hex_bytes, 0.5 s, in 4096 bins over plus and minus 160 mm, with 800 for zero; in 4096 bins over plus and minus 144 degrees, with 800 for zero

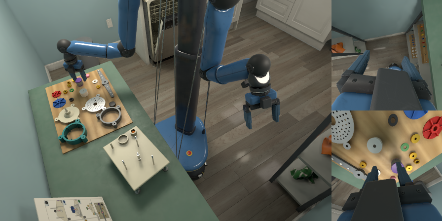R -555 845 955, 0 100 -1, -99 0 10, 53. L 344 663 474, 21 88 -42, -97 15 -19, 94. Base. Camera 930, -3 78 63, 100 4 0

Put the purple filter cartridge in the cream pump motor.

6D29578798038027FE6EA800800800800800800000800800800
